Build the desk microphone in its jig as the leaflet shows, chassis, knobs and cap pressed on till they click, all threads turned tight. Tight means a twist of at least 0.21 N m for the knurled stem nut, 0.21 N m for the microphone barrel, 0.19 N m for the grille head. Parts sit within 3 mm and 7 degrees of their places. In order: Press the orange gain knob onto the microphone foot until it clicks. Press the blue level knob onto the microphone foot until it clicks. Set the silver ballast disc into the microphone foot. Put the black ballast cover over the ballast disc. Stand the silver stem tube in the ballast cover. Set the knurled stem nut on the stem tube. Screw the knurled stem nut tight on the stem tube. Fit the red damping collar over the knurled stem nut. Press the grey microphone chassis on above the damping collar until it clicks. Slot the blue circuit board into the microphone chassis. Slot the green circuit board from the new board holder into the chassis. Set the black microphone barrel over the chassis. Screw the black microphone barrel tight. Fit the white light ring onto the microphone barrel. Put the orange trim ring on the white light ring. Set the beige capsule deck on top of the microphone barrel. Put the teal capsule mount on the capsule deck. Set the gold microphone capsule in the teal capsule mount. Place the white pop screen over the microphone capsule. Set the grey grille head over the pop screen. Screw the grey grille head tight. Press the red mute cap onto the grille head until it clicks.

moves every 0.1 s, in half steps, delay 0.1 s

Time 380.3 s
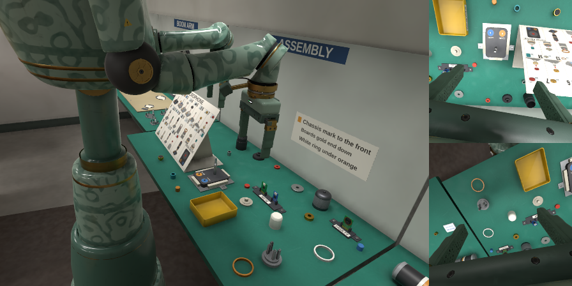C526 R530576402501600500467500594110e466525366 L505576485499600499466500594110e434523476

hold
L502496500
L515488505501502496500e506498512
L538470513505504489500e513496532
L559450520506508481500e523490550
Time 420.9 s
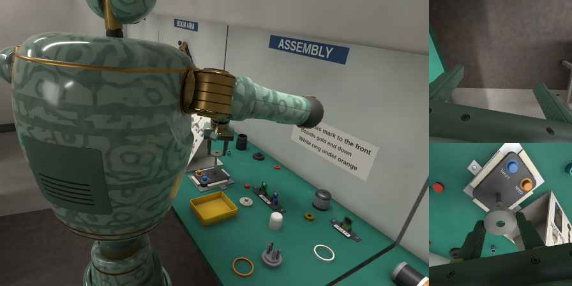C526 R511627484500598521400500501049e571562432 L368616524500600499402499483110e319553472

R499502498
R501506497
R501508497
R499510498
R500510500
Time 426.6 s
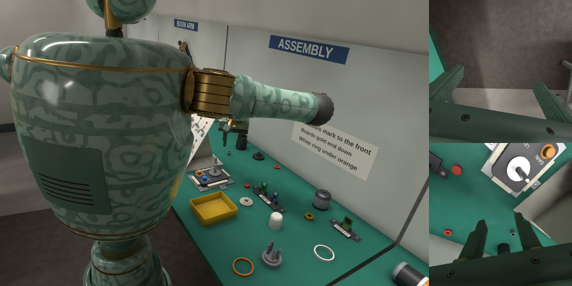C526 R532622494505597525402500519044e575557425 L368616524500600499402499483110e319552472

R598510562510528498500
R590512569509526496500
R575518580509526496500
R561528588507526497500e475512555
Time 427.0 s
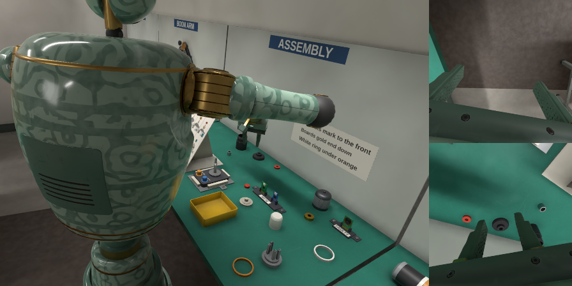C526 R553625511513595530409499541044e573559427 L368616524500600499402499483110e319552472

R548546588509528494500
R538562584510530494500
R527570573509528494500
R521564563507524495500
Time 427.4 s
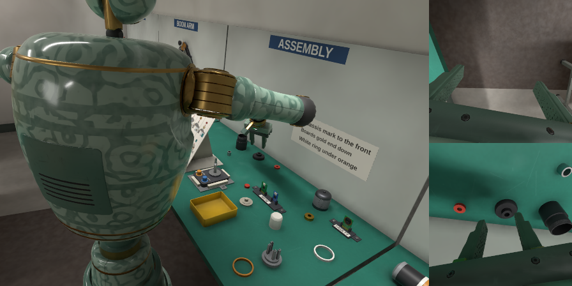C526 R561637526521593531418500558044e564565441 L368616524499600499402499483110e319553472

R515548548507516495500
R508534531505510496500
R501516514
hold
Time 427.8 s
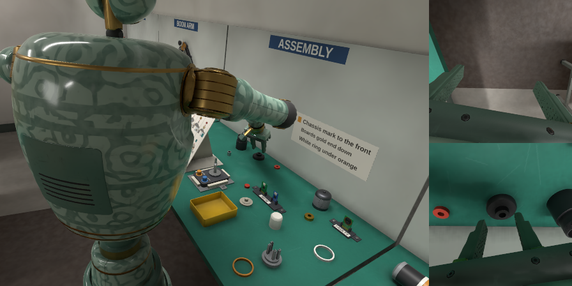C526 R564645534526591531424500565044e557570449 L368616524500600499402499483110e319553472

hold
hold
R501502502
R505514507
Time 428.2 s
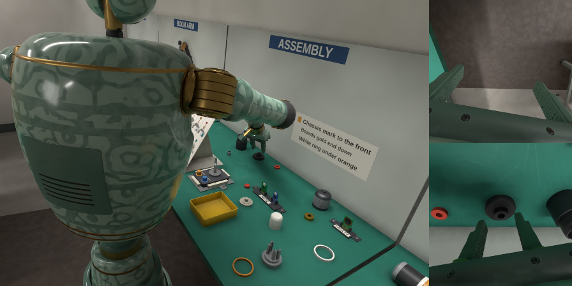C526 R564645534526591531424500565044e557570449 L368616524500600499402499483110e319553472

R509526512502502499500
R508530514
R508526510
R504516505
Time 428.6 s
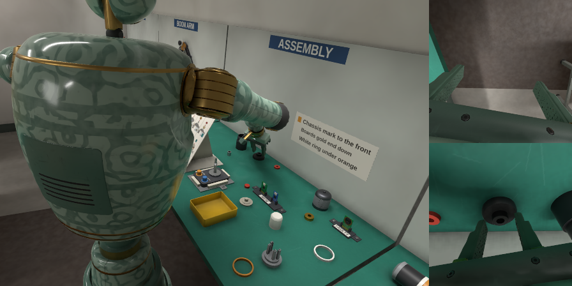C526 R566651536527591532424499565044e552574452 L368616524500600499402499483110e319553472

R501504502500500500476
hold
hold
hold
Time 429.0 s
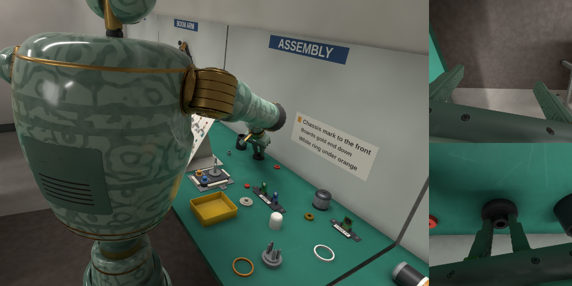C526 R566652537527591532424499565025e551574452 L368616524500600499402499483110e319553472

R499496498
R499476498500498500494
R498456494500496500500
R487444488501484502500
R477438479500468500500
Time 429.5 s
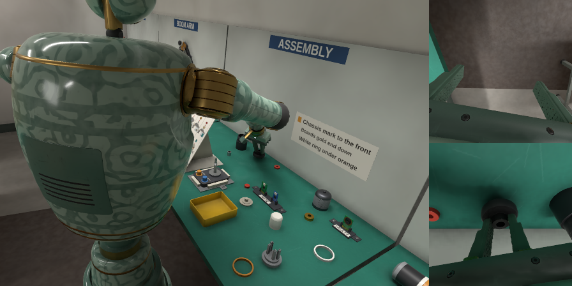C526 R565644536525591533421499561025e557570449 L368616524500600499402499483110e319553472

R466424468500450500500e558456451
R453412458498438501500
R446412451498430501500
R439424445499428503500
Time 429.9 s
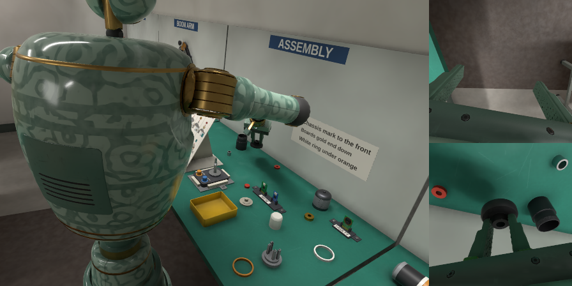C526 R555626527509591541402500522025e569561436 L368616524500600499402499483110e319552472

R428448432499430503500
R419470421500432500500
R414486414500432500500
R412496410498430501500
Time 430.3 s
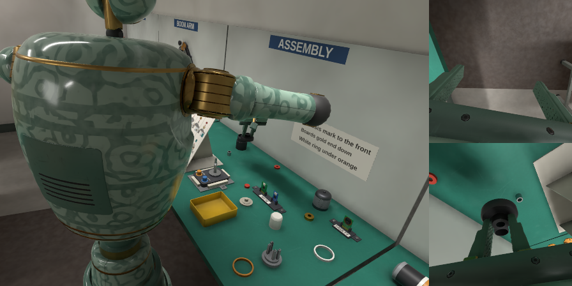C526 R540618513491591541403501477025e575558424 L368616524500600499402499483110e319552472

R412506410498430501500
R413514412498432501500
R420518418499436503500
R430520427499444503500e501504493
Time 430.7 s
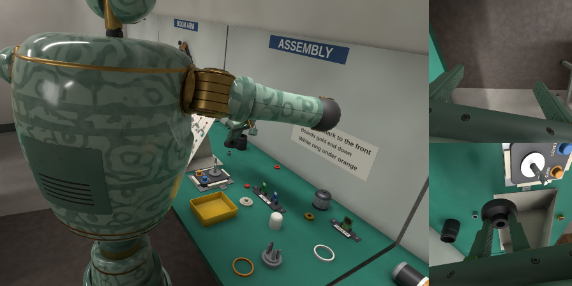C526 R521620495473591531426501432025e576559418 L368616524500600499402499483110e319552472

R448516445498458501500
R465512462498472501500
R481506480500484500500
hold
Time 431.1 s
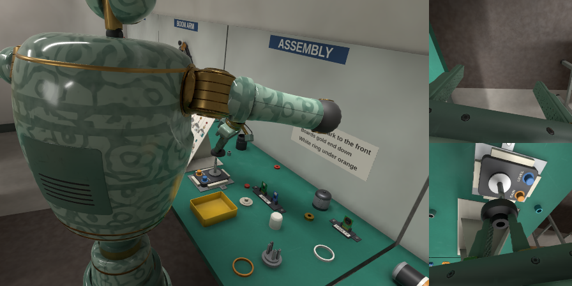C526 R511623484465591522449501414025e576559418 L368616524500600499402499483110e319553472

hold
hold
R500502500
R502506499
R502508499
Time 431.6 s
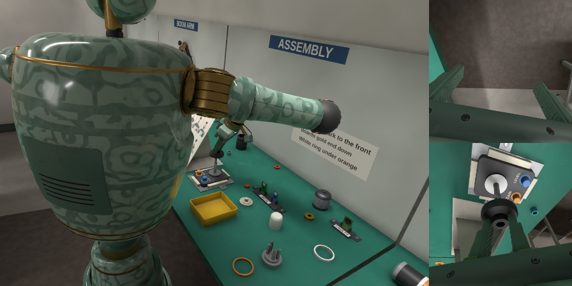C526 R511624484465591522449501414025e576560418 L368616524500600499402499483110e319553472

R500510500
R500510500
R500510500
R500510500
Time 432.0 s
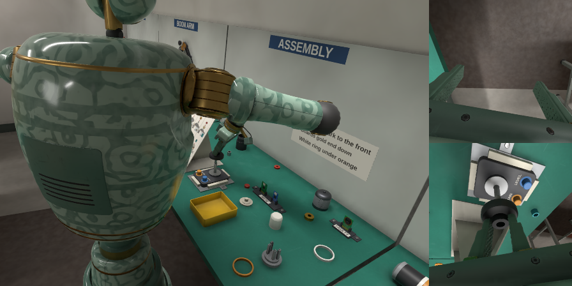C526 R511627484465591522449501414025e576561418 L368616524500600499402499483110e319553472

R500510500
R499510498
R499510498
R500510500
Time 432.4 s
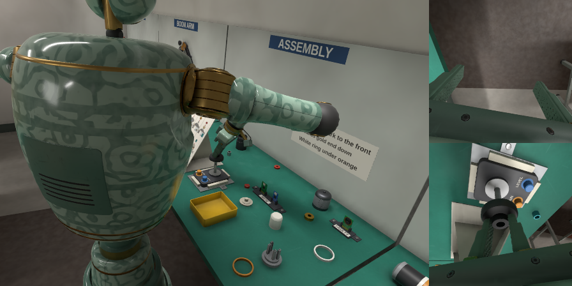C526 R511629484465591522449501414025e575562418 L368616524500600499402499483110e319553472

R502510499
R502510499
R499510498
R499510498
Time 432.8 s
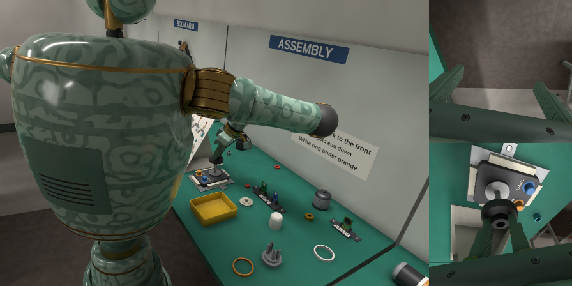C526 R511631484465591522449501414025e575563418 L368616524500600499402499483110e319553472

R500510500
R500510500
R499510498
R499510498
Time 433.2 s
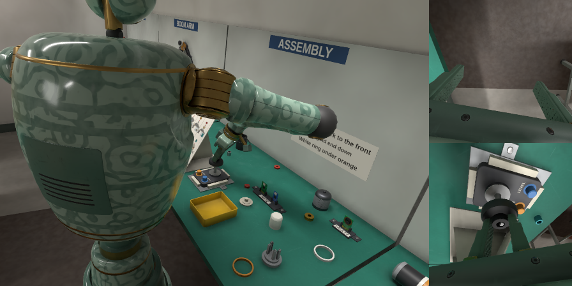C526 R511634484465591522449501414025e575564419 L368616524500600499402499483110e319553472

R500510500
R500510500
R500510500
R500510500
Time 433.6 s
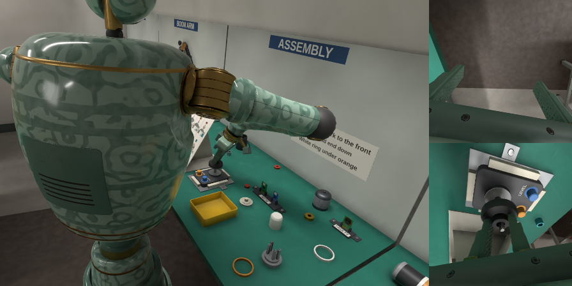C526 R511636484465591522449501414025e574565419 L368616524500600499402499483110e319553472

R500510500
R499510498
R499510498
R500512500
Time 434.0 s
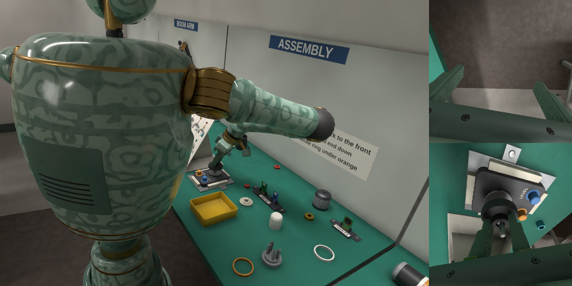C526 R511639484465591522449501414025e574566419 L368616524500600499402499483110e319553472

R500510500
R500510500
R500510500
R499510498
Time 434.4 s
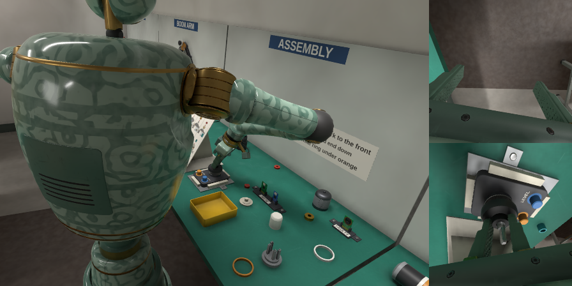C526 R511641484465591522449501414025e574567420 L368616524500600499402499483110e319553472

R499510498
R500510500
R500510500
R502510499
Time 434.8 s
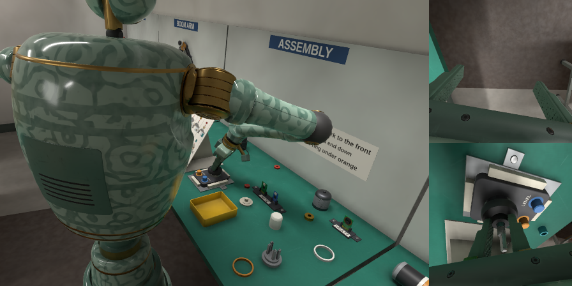C526 R511644484465591522449501414025e573569420 L368616524500600499402499483110e319553472

R502510499
R499510498
R499510498
R500508500
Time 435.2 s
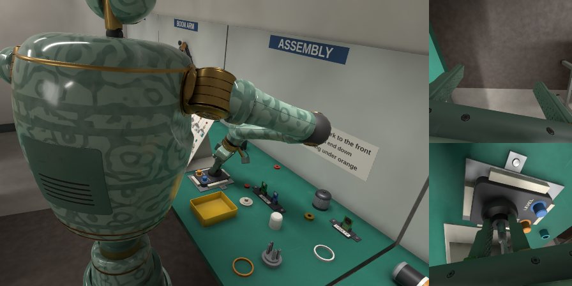C526 R511646484465591522449501414025e573570420 L368616524500600499402499483110e319553472

hold
R500500500
hold
hold
